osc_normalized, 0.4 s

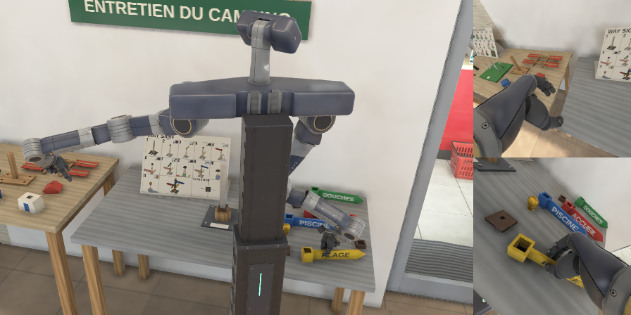R 70 -314 777, 1 14 -99, 100 -6 0, 5, tips 15 35 125, 24 55 126, 6 55 125, -10 40 65, -21 39 59. L 314 683 1039, 15 -40 -90, -94 -35 0, 56, tips 15 -12 125, 24 -82 125, 6 -83 125, -10 -40 66, -21 -40 59. Base. Camera -1229 253 1938, 87 -13 -48, -13 -99 3

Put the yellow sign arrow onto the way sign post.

[-0.001, -0.001, 0.042, 0.000, 0.000, 0.000, 1.00, 0.000, 0.041, -0.014, -0.004, -0.019, -0.003, 0.000, -0.018, -0.011, 0.000, -0.006, -0.022, 0.004, 0.006, -0.026, 0.000, 0.000, 0.000, 0.000, 0.000, 0.000, -0.17, 0.000, 0.000, 0.000, 0.000, 0.000, 0.000, 0.000, 0.000, 0.000, 0.000, 0.000, 0.000, 0.000, 0.000, 0.000, 0.000, 0.000, 0.000]
